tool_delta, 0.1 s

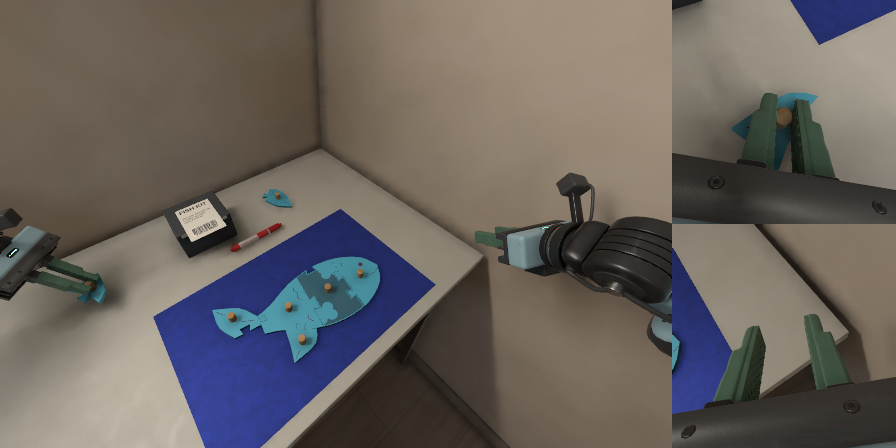R 284 373 335, -20 64 74, 97 0 26, 32. L -466 446 279, 71 70 0, 0 0 -100, 13. Base. Head 0 46. Camera 510, 0 72 70, 100 0 0

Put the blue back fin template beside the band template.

R500500500 L504502479500500500487
